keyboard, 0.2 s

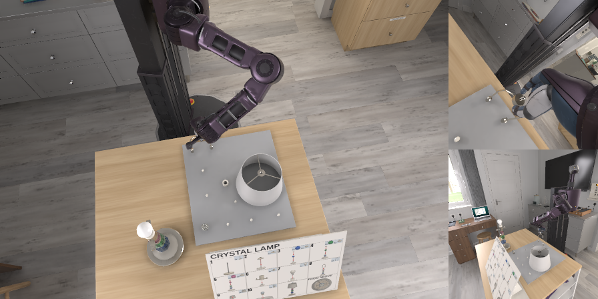R -127 1102 579, 0 100 0, -46 0 89, 17, tips 13 19 104, 13 60 105, 6 37 62, -8 34 55, -18 33 50. Base. Camera 1248, -3 91 42, 100 3 0

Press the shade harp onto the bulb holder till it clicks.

> f2 x5 thumb 1 3 0 index 1 -3 0
